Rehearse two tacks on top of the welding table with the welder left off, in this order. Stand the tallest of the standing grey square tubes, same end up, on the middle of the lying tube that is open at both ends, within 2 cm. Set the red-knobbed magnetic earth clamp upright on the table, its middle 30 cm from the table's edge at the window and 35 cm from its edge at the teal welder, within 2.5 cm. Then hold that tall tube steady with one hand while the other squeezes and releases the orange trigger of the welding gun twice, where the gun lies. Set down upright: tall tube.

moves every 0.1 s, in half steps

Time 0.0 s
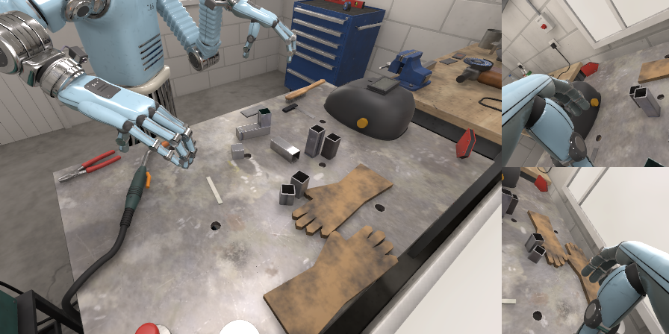C543 R462574339500600500599500484108t516523626i525655627m507655627r489656622l472656603e354544362 L519564443500600500401500516108t516477626i525345627m507345627r489344622l472344603e462581487

Lt500499500i500501500m500501500r500501500l500501500
L505504493501504497500t500492502i500512500m500512500r500512500l500507503e505500509
L513510482504512494500t500490502l500511503e515502524
R501498502 L524516468505520488500t500490500i500512500m500512500r500512500l500514501e524500539
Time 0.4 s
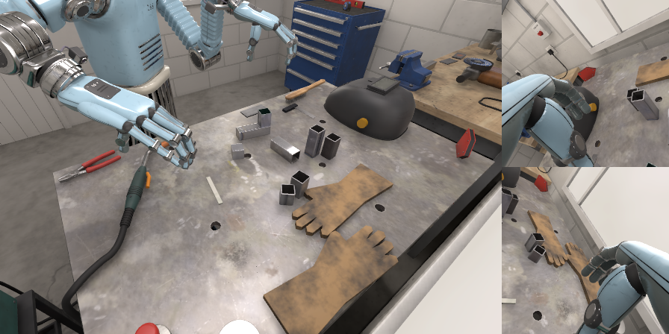C543 R462574339500600500599500484108t516523626i525655627m507655627r489656622l472656603e354544362 L521566441502600501402502521100t516471628i525355627m506355627r489354622l472352606e464581489

L534522456505526484500t500488500i500512500m500512500r500512500l500512500e533496551
L538526451505530484500t500490499i500512500m500512500r500512500l500510499e538492557
L539530449505530484500t500492499i500505500m500505500r500505500l500504500e538486557
L539528449506532481500t500493499i500505500m500505500r500505500l500503500e539478554
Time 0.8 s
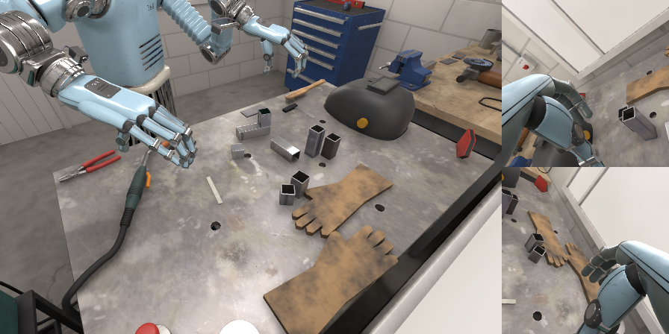C543 R462573339500600500599500484108t516523626i525655627m507655627r489656622l472656603e354544362 L531572429517598506411513543074t516458628i525368627m506367627r489367622l472366606e472578500

R498500501 L539528449506532481500i500503500r500503500l500501500e540470552
L539530449504532482500t500496500e541464544
L539530449504534482500t500496500e540460538
L542534450504532482500t500499500i500501500m500501500e528466524
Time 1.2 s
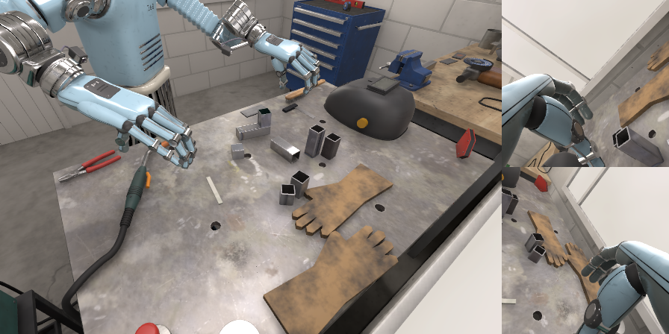C543 R462574339500600500599500484108t516523626i525655627m507655627r489656622l472656603e354544362 L540578417532595506427521565066t516453628i525371627m506371627r489370622l472367606e481570509

L543540451504532482500t500497500i500503500m500502500e515480508
L541552457503528485500t500499500i500501500m500501500e504494498
L541568466503522487500t500498500i500499500m500499500e495504491
L532566479500514491500m500499500e493508490
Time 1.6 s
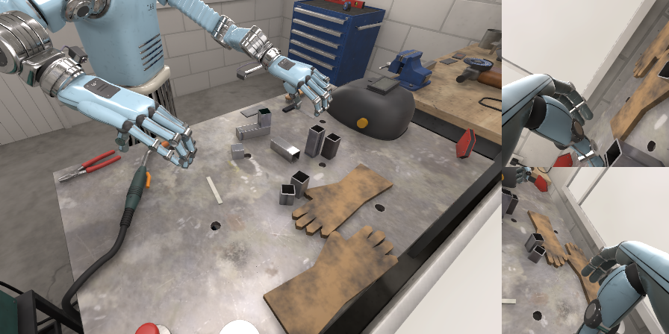C543 R462574339500600500599500484108t516523626i525655627m507655627r489656622l472656603e354544362 L550591409542591503442524578064t516452628i525371627m506371627r489370622l472367606e483567508

L521556494e490512494
L511536499e491512496
Le495508498
L500502500
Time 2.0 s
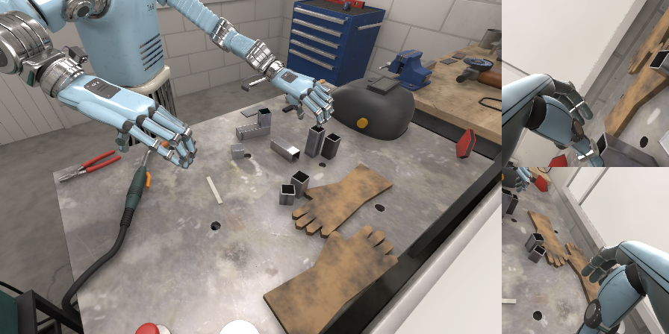C543 R462574339500600500599500484108t516523626i525655627m507655627r489656622l472656603e354544362 L552597408543590501443526578064t516451628i525371627m506371627r489370622l472367606e482569507

L500498500500502500500
hold
hold
L501504502
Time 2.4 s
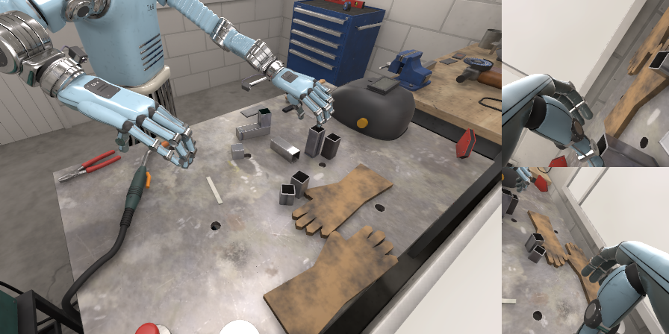C543 R462574339500600500599500484108t516523626i525655627m507655627r489656622l472656603e354544362 L552597408543590501444526579064t516451628i525371627m506371627r489370622l472367606e482569507

L508518503
L516534501500502500500
L521542501
L521542501
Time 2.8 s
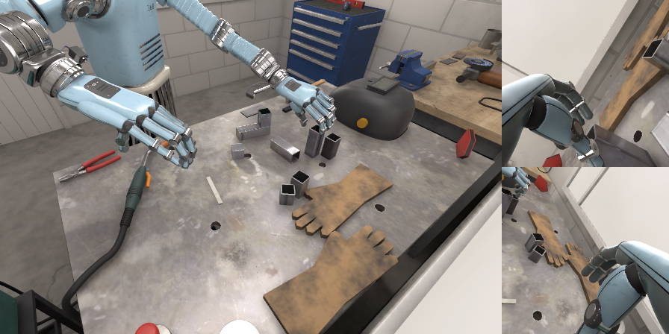C543 R462574339500600500599500484108t516523626i525655627m507655627r489656622l472656603e354544362 L556605408542591501444525579064t516451628i525371627m506371627r489370622l472367606e481569505

L519540502
L514532502
L508518503
hold
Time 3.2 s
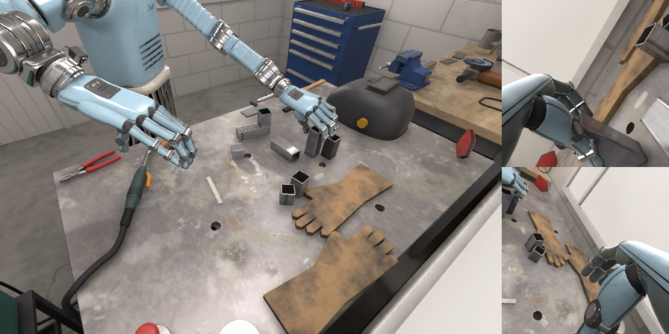C543 R462574339500600500599500484108t516523626i525655627m507655627r489656622l472656603e354544362 L558611408543590501444525579064t516451628i525371627m506371627r489370622l472367606e480570502

L500500500
hold
hold
Lt500494500i500506500m500506500r500506500l500506500
Lt500488499i500512500m500512500r500512500l500512500
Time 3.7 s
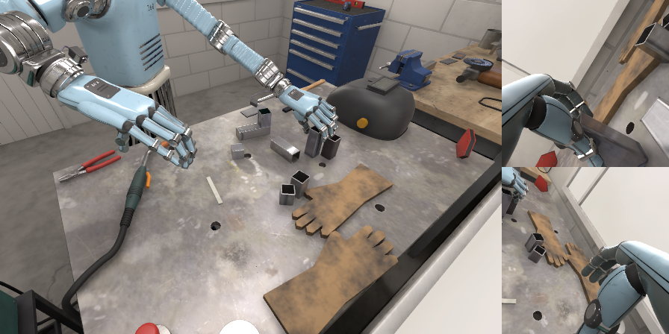C543 R462574339500600500599500484108t516523626i525655627m507655627r489656622l472656603e354544362 L558611408543590501444526579057t516448628i525374627m506374627r489373622l472371606e480570502

Lt500488499i500512500m500512500r500512500l500512500
Lt500488499i500512500m500512500r500512500l500512500
Lt500490501i500501500m500502500r500510500l500510500
Lt500494500i500503500m500501500r500503500l500503500
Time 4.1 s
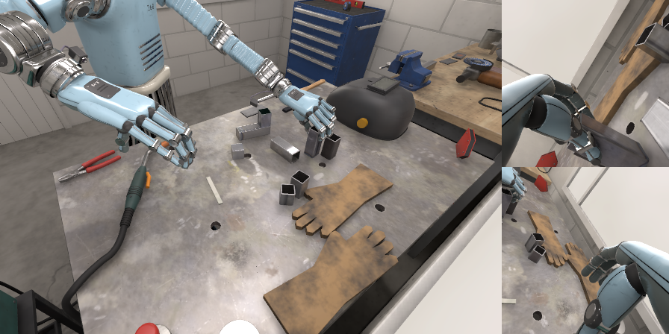C543 R462574339500600500599500484108t516523626i525655627m507655627r489656622l472656603e354544362 L558611408543590501444526579037t516436628i525383628m506383628r489387623l472386606e480570502

Lt500488498i499509499m500504499r500502500
Lt500485496i499512498m500506498r500503499
Lt500489498i499509499m500505499r500502499
Lt501485497i499514498m500510499l500505500
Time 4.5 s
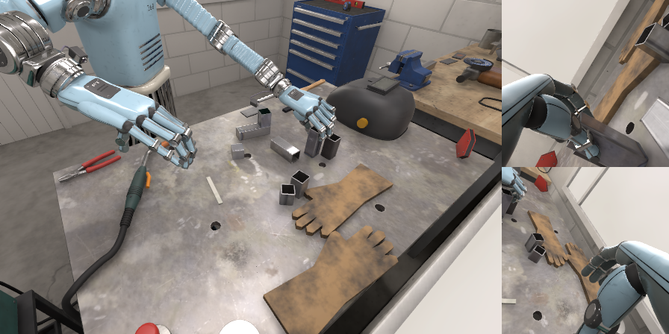C543 R462574339500600500599500484108t516523626i525655627m507655627r489656622l472656603e354544362 L558611408543590501444526579035t516435627i525383628m507383627r488387622l472385606e480570502

Lr500502500
hold
Lt501483497i499516498m499511498
Lt501481496i498517497r501503499
Lt501479496i498519497m500512498
L498496501
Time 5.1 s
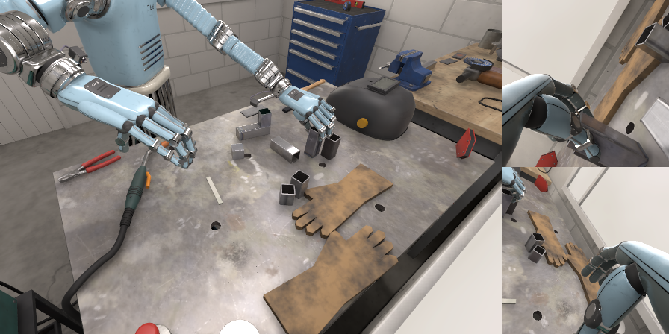C543 R462574339500600500599500484108t516523626i525655627m507655627r489656622l472656603e354544362 L558611408543590501444526579034t516434627i525383628m506383628r489387622l472390606e480570502

L498476501
L498452501m499512497
L491432500499502498500
L478428500
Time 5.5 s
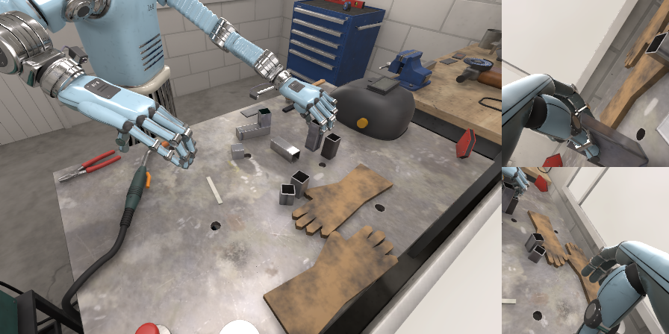C543 R462574339500600500599500484108t516523626i525655627m507655627r489656622l472656603e354544362 L557603408543590500445526579034t516434627i525384628m506384628r489387622l472390606e482568505

L452448498500502500500
L428476499500502500500e491518527
L416492498500504500500
L420500498
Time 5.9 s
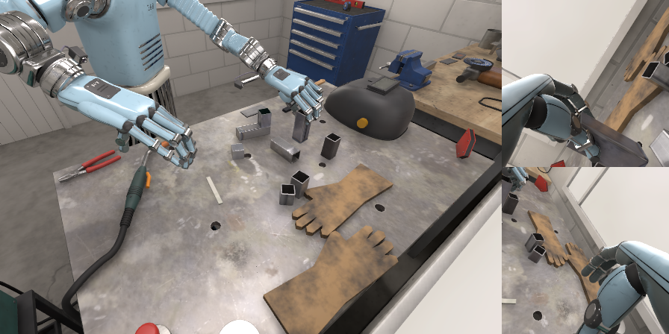C543 R462574339500600500599500484108t516523626i525655627m507655627r489656622l472656603e354544362 L544596408543590499446526580034t516434627i525384628m506384628r489387622l472390606e481571510

L443512498
L465520498
L484516499
L494504501500502500500
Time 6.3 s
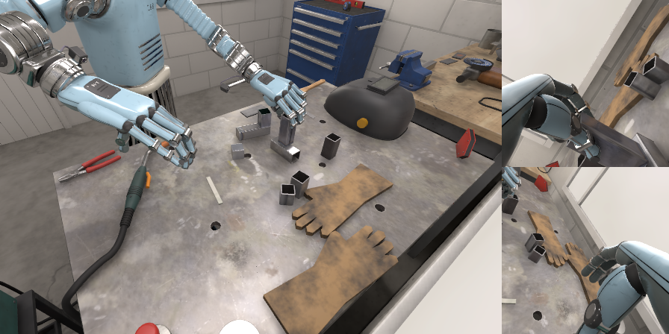C543 R462574339500600500599500484108t516523626i525655627m507655627r489656622l472656603e354544362 L535599407543590499447526580034t516434627i525384628m506384628r489387622l472390606e477576511

L498498501
hold
hold
L497502499
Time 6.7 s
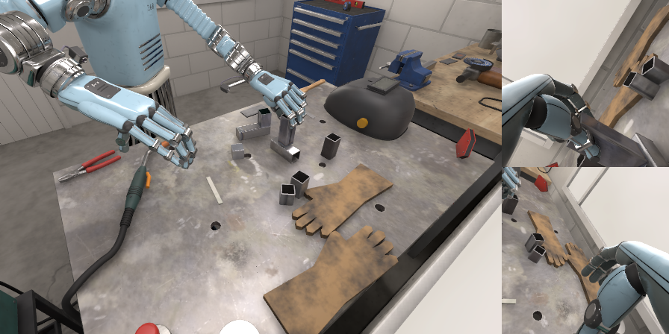C543 R462574339500600500599500484108t516523626i525655627m507655627r489656622l472656603e354544362 L535599407543590499447526581034t516434627i525384628m506384628r489387622l472390606e477576512

L499508498
L499510498
L498506501
L498502501
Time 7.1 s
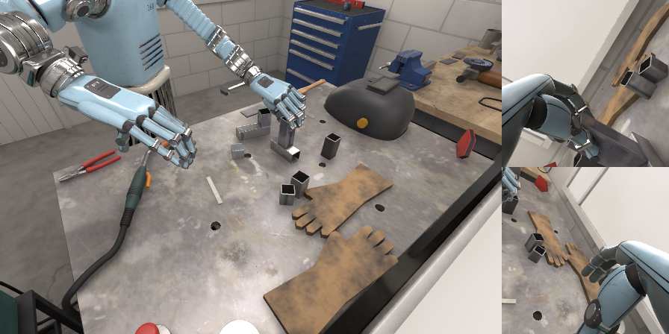C543 R462574339500600500599500484108t516523626i525655627m507655627r489656622l472656603e354544362 L535601407543590499447526581034t516434627i525384628m506384628r489387622l472390606e476577511

hold
hold
R500504487499508498500t500505500i500494500m500494500r500494500l500497503 L500502500t501484497i499514498m500509498r500502500
R499508471498516496500t500509502i500488500m500488500r500488500l501491503 Lt500495499i500505499m500503499r500501500
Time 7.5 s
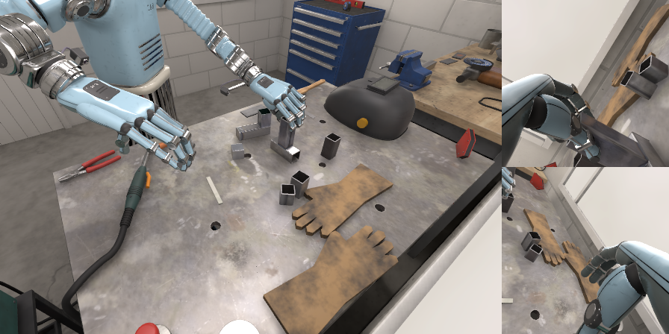C543 R462574337501600499598499480108t516526627i525651627m507651627r489652622l472654605e354544362 L535601407543590499447526581034t516434627i525384628m506383628r489387622l472390606e476577511

R498512456495526496500t500510501i500488500m500488500r500488500 Lt500501500i500499500m500499500r500499500l500499500
R500516446495532494500t500510500i500488500m500488500r500488500l500488500 Lt500503501i500497500m500497500r500497500l500496500
R500518442495534494500t500512500i500488500m500488500r500488500l499489499 Lt500504501i500495500m500496500r500495500l500494500
R499520440493536495500i500488500m500488500r500488500l499489499 Lt500519500i499484499m500486500r500481500l500477500
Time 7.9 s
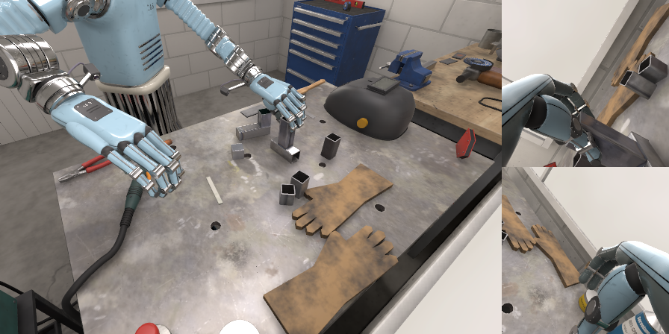C543 R462578324504600496590494457081t516538630i525634627m506635627r489635622l472637606e354548363 L535602407543590499447526581044t516439628i525379628m507379628r488383623l472384607e476577511

R500518439492536493500i500489500m500488500r500489500l500490499 Lt500524500i499484500m500484500r501479500l501481500
R499518440492536493500t500505499i500495500m500495500r500495500l500495500 Lt500515500i500490500m500489500r500484499l501487499
R499518440494536492500t500507500i500496500m500496500r500496500l500496500 Lt500504500r500495499l500493499
R499518440494536492500t500501500i500499500m500499500 L498496501
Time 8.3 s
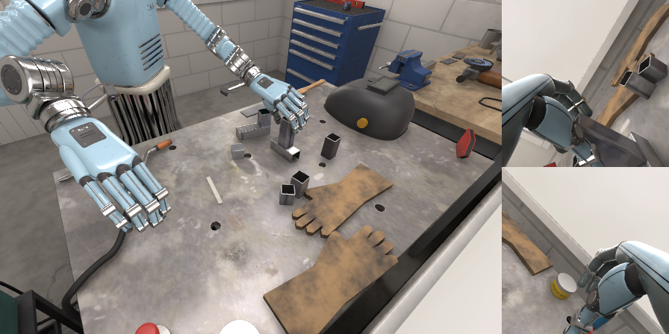C543 R462582311508599490574487435064t516546628i525626627m506626627r489627622l472629606e359555364 L535602407543590499447526581075t516457628i525365628m507365628r489364622l472364606e476577511

R499518440493536495500t500506501i500494500m500496500 L490480503r500501500
R500518439493536495500t500504500i500499500m500499500 L481460503
R500520439493536495500 L476446506
R500524439493534495500t500502499m500501500 L478442514
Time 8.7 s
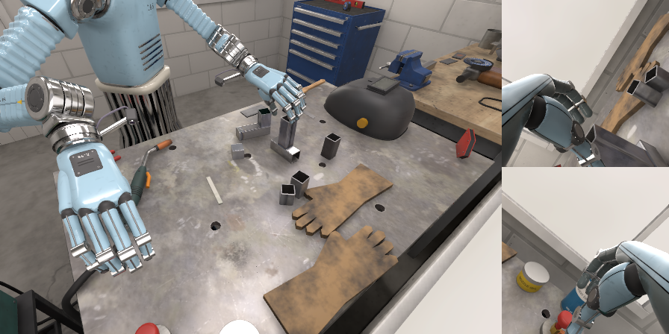C543 R462586297509598483554481418059t516550628i525624627m506625627r489626622l472629606e367564364 L530592408543590499447526581075t516457628i525365628m507365628r489365622l472362606e477576512

R501538436492534493500t500503499i500501500 L487450540
R505550435493530495500t500505500i500496500m500498500 L501460569e516484562
R509564444495522496500t500502500i500501500m500501500 L510470585
R510570454496514497500i500501500m500501500 L513474588
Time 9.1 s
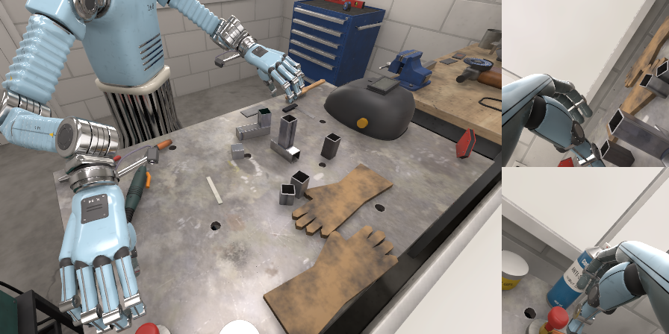C543 R463599283509597479536477410054t516554628i525624627m506625627r489626622l472629606e379573365 L531584422544590499448527581075t516457628i525365628m507365628r489365622l472362606e479573524

R509562469 L510482573
R506546481 L508488552
R502526490 L505494527
hold
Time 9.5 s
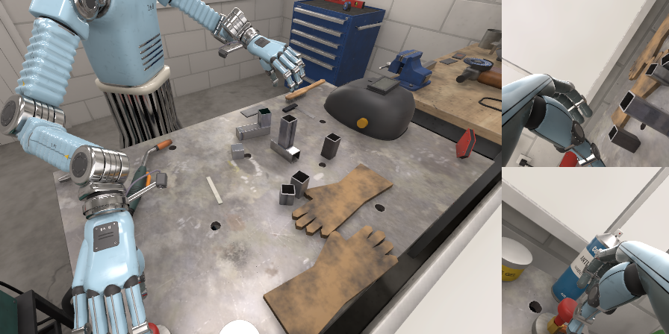C543 R464607279508597478534476409055t516553628i525625627m506625627r489626622l472629606e385577367 L532582432543590499448526581075t516457628i525365628m507365628r489365622l472362606e479571535

hold
hold
hold
R505514488e509498495
R509532478e521500496
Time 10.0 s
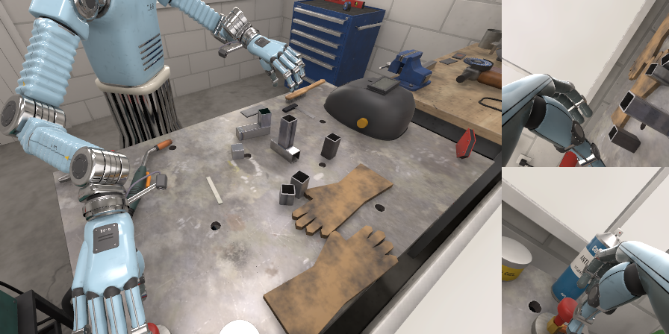C543 R464608278508597477534476409055t516553628i525625627m506625627r489626622l472629606e385577367 L532582432543590499447526581075t516457628i525365628m507365628r489365622l472362606e479571534

R508542480e523506502
R505544488e522512507
R502542495e518514509
R500536500e512512510
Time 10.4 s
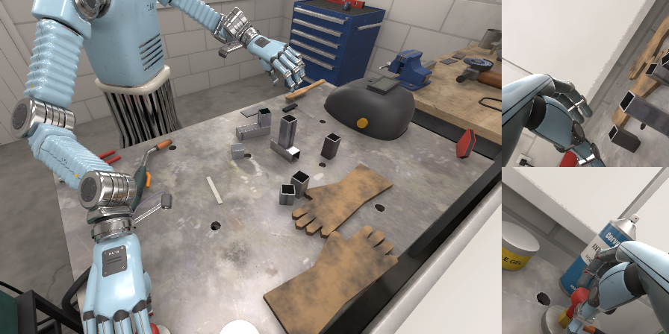C543 R466618275508597478535476409055t516553628i525625627m506625627r489626622l472629606e390579367 L532582432543590499447526581075t516457628i525365628m507365628r489365622l472362606e479571534

R499522503e505508506
hold
hold
R500498500
Rt500505500i500495500m500495500r500495500l500495500
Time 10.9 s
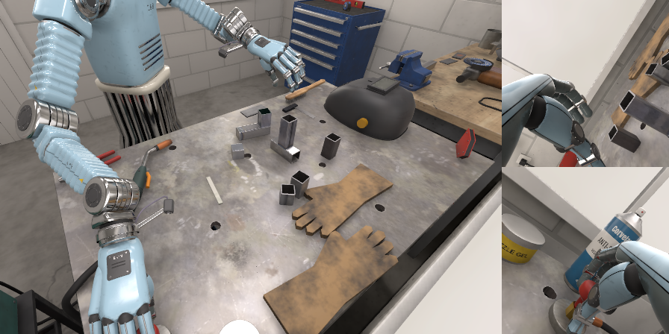C543 R466621275508597477534476409055t516553628i525625627m506625627r489626622l472629606e391580368 L532582432543590499447526581075t516457628i525365628m507365628r489365622l472362606e479571534

hold
Ri500495500m500495500r500495500l500495500
Rt500504499i500495500m500495500r500495500l500495500
Ri500495500m500495500r500495500l500495500
